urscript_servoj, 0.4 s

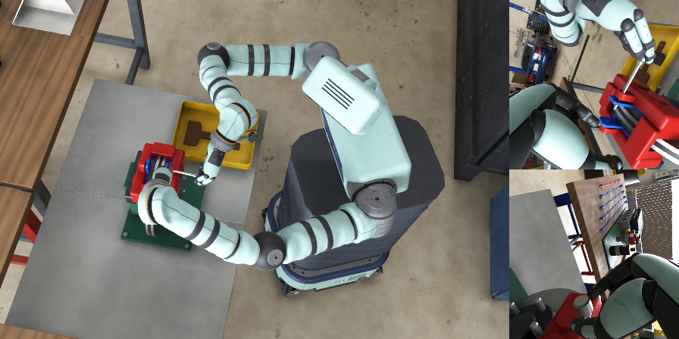R joints 99 38 -47 112 93 -108 47, 520 26 302, 46 -20 -86, 40 92 1, 14, tips 13 21 105, 13 58 105, 5 37 58. L joints 106 37 -31 51 144 -122 -36, 636 71 375, 31 -19 -93, 44 90 -4, 25, tips 13 -13 105, 13 -65 105, 5 -36 62. Torso joints 139. Base. Camera 622 639 1628, -17 -41 -90, -97 24 7
servoj([1.7320, 0.6559, -0.8202, 1.9613, 1.6206, -1.8891, 0.8199]) # right
rq_move(212) # right
set_thumb([0.013, 0.021, 0.105]) # right
set_index([0.013, 0.058, 0.105]) # right
set_middle([0.005, 0.037, 0.058]) # right
servoj([1.8530, 0.6418, -0.5469, 0.8865, 2.5063, -2.1257, -0.6234]) # left
rq_move(175) # left
set_thumb([0.013, -0.013, 0.105]) # left
set_index([0.013, -0.065, 0.105]) # left
set_middle([0.005, -0.036, 0.062]) # left
set_torso([0.139])
set_base([0.000, 0.000, 0.0000])

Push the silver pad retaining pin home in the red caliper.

servoj([1.7486, 0.6493, -0.8385, 1.9874, 1.6286, -1.9027, 0.8694]) # right
rq_move(211) # right
set_thumb([0.012, 0.021, 0.105]) # right
set_middle([0.005, 0.036, 0.062]) # right
servoj([1.8532, 0.6409, -0.5471, 0.8855, 2.5046, -2.1252, -0.6245]) # left
set_thumb([0.013, -0.012, 0.105]) # left
set_middle([0.005, -0.037, 0.062]) # left
set_base([0.000, 0.000, 0.0002])
